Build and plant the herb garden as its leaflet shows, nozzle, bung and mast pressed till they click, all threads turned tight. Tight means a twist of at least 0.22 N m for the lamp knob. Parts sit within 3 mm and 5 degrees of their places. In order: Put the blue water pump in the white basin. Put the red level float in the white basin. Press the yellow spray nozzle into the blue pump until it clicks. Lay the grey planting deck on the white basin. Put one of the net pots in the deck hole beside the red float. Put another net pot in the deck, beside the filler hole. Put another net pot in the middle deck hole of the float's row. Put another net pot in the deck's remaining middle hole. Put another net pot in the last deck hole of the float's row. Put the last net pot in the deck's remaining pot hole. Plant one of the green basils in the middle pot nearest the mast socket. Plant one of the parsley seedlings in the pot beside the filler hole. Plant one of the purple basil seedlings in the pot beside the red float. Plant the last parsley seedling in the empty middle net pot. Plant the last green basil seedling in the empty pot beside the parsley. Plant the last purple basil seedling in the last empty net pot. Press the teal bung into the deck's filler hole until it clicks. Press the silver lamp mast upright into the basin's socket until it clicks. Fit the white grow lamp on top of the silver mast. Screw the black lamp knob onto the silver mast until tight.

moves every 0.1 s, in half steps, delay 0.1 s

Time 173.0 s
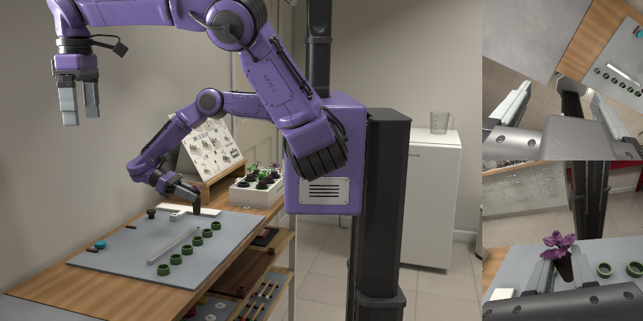C514 R464619611591538484483500402028e476542614 L416537479500600500508500600094e496489453

R574482690500432498500
R576482690500432500500
R577482686500434500500e578460603
R579482684500438500500e592466608
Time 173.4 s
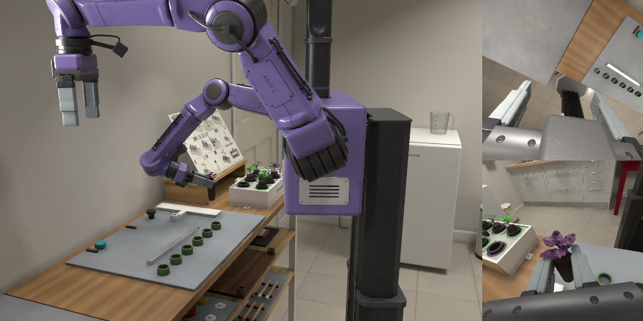C514 R475617639591537515516500401028e485535627 L416537479500600500508500600094e496489453

R583484679500442500500e609474611
R584486675500446500500e623486609
R588490671500450500500e636500606
R589496661502456500500e642518597
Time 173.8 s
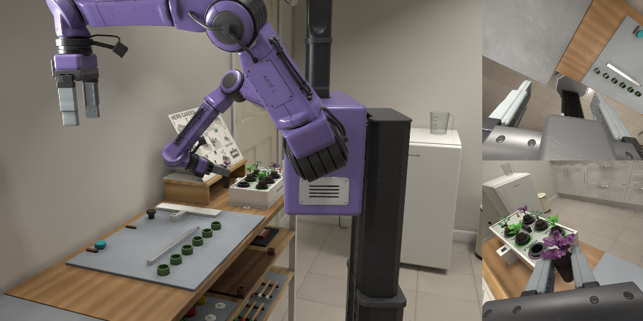C514 R487614666583538541544500410028e502532643 L416537479500600500508500600094e496489453

R576512632502466500500
R559524597502476498500
R538524559
R519516530
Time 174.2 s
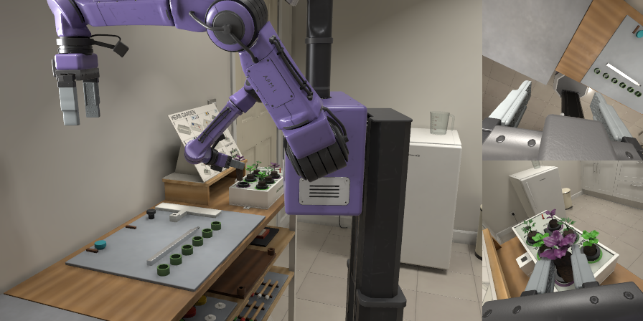C514 R499616685575538555559500419028e518536653 L417536480500600500508500600094e496489453

hold
hold
hold
hold
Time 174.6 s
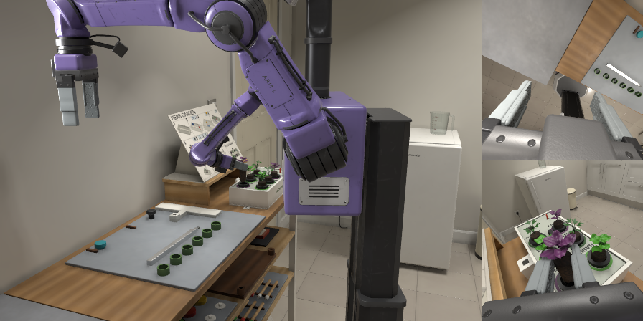C514 R500617688574537556560500420028e519537653 L416537479500600500508500600094e496489453

R500510502500500502500
R500520502
R500536500498500504500
R500548500
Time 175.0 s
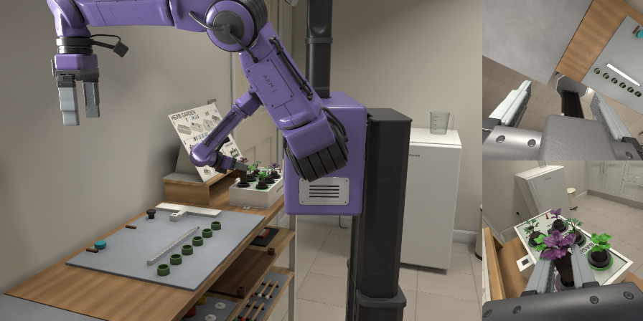C514 R500619688574537556560501420028e518538653 L416536479500600500508500600094e496489453

R502556500e482532498
R500558500e475532494
R502554500500498500500e475534494
R500544500e479526494
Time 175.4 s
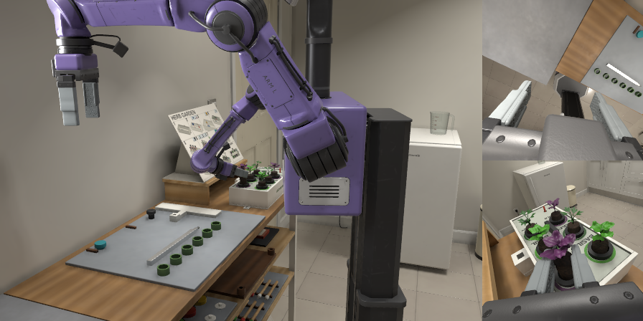C514 R500627688573538556560501420028e514543653 L416536480500600500508500600094e496489453

R500528498
R500514498
hold
hold
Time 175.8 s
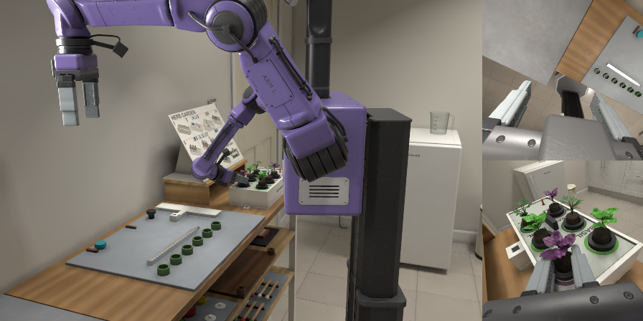C514 R500631688573538557561501421028e513545652 L416536479500600500508500600094e496489453

hold
hold
R500500500500500500500
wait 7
R500500500500500500510
